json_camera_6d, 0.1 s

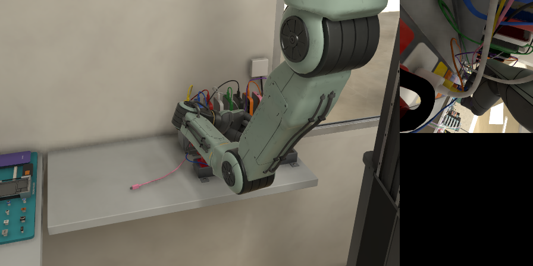R 189 28 1404, 88 47 -6, 27 -39 88, 0, tips 22 48 130, 26 61 131, 8 54 75, -14 51 67. Camera 1612, -1 -88 -47
{"arm": {"position": [0.189, 0.028, 1.404], "rotation": [-0.388, 0.792, 0.472, 0.273, -0.390, 0.879], "gripper": 0.000, "thumb": [0.022, 0.048, 0.130], "index": [0.026, 0.061, 0.131], "middle": [0.008, 0.054, 0.075], "ring": [-0.014, 0.051, 0.067]}}

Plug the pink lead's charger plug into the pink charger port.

{"arm": {"position": [0.187, 0.032, 1.406], "rotation": [-0.389, 0.793, 0.470, 0.272, -0.389, 0.880], "gripper": 0.000, "thumb": [0.025, 0.069, 0.117], "index": [0.030, 0.042, 0.117], "middle": [0.008, 0.054, 0.076], "ring": [-0.014, 0.051, 0.067]}}
